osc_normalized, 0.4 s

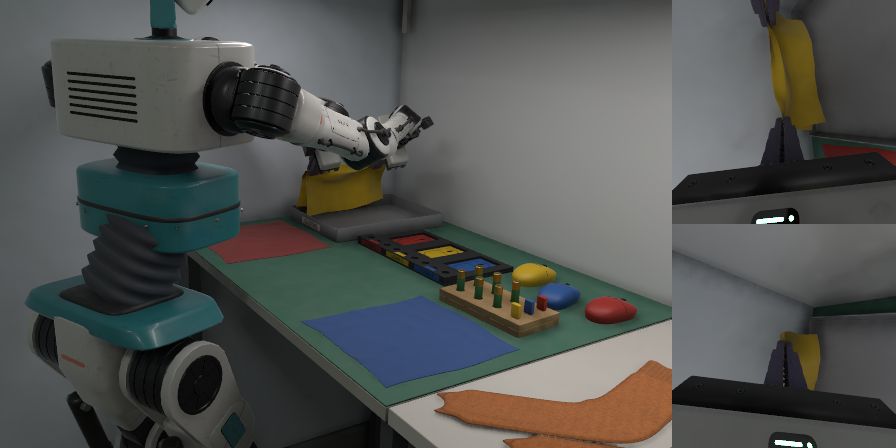R 785 -5 135, 57 62 -54, -23 -51 -83, 3. L 611 75 134, 56 59 -59, -26 -55 -79, 3. Base. Camera -762 -920 474, 80 54 -27, 56 -83 2

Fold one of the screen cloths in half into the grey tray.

[-0.012, -0.058, -0.114, -0.007, 0.013, 0.001, 0.91, -0.015, -0.057, -0.113, -0.030, 0.009, 0.002, 0.93, 0.000, 0.000, 0.000]
